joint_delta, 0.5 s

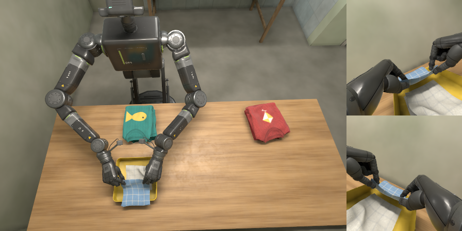R joints 79 31 -95 75 2 -21 105, 700 -74 90, 45 42 -79, 85 8 52, 0, tips 14 35 125, 17 51 126, 7 45 63, -10 43 56, -22 42 51. L joints 57 20 -56 73 20 -29 54, 699 32 92, 44 -43 -79, -85 9 -52, 0, tips 14 -38 126, 16 -53 126, 6 -45 62, -10 -43 56, -22 -42 51. Torso joints 267. Base. Camera 800 178 1074, -42 1 -91, 5 100 -1

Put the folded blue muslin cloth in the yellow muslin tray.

R539504442522586488481501t504525490i504477489m500500501r500500500l500500500 L505512487522544458496500t503474489i505524489m500500500r500500500l500500500 B500500500
